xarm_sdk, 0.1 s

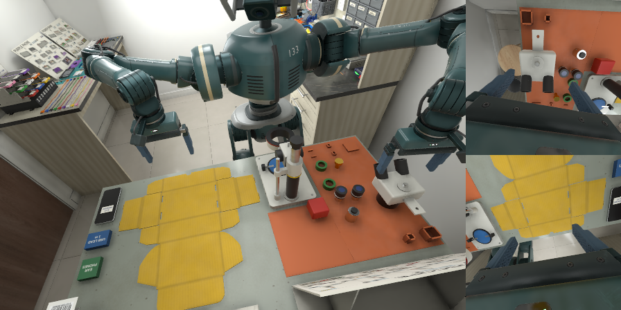R 320 -358 246, 0 0 -100, 0 -100 0, 110. L 476 249 174, 0 0 -100, -19 -98 0, 110. Base. Camera 775 -187 667, -69 0 -73, 15 98 -14
right.set_servo_cartesian([319.9, -358.0, 246.0, -180.0, 0.0, 0.0])
right.set_gripper_position(850)
left.set_servo_cartesian([476.4, 249.2, 173.7, 179.9, -0.1, -11.0])
left.set_gripper_position(850)
base.move(0.0, 0.0, 0.0)

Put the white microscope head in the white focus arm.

right.set_servo_cartesian([319.9, -358.1, 245.9, -180.0, 0.0, 0.0])
left.set_servo_cartesian([480.9, 263.4, 163.7, 179.9, -0.1, -1.0])
